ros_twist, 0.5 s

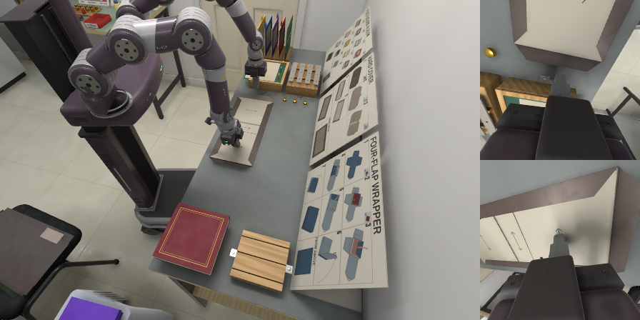R 439 -114 836, 17 22 -96, -26 -93 -26, 0. L 528 237 868, 3 -1 -100, -97 26 -3, 0. Base. Camera 495 -797 1604, -4 61 -79, 100 2 -3

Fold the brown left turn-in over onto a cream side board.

right_twist: {linear: {x: 0.000, y: 0.000, z: 0.000}, angular: {x: 0.00, y: 0.00, z: 0.00}}
right_gripper: {position: 0.000}
left_twist: {linear: {x: 0.001, y: -0.001, z: -0.052}, angular: {x: 0.00, y: 0.00, z: 0.00}}
left_gripper: {position: 0.000}
cmd_vel: {linear: {x: 0.000, y: 0.000}, angular: {z: 0.000}}
